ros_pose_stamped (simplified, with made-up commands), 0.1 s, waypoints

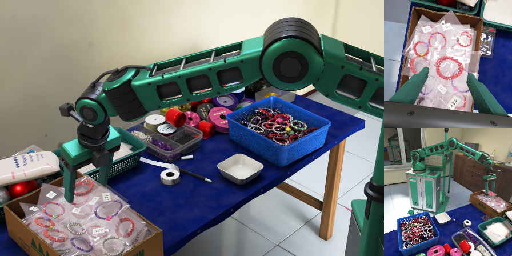R 444 799 739, 23 23 -95, 70 -71 0, 84. Camera -621 516 1509, 87 2 -49, 2 -100 -1
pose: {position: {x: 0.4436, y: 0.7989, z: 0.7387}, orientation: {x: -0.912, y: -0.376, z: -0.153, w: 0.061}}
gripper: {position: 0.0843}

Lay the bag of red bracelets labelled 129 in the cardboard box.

pose: {position: {x: 0.4244, y: 0.8216, z: 0.7373}, orientation: {x: -0.910, y: -0.381, z: -0.151, w: 0.063}}
gripper: {position: 0.0794}
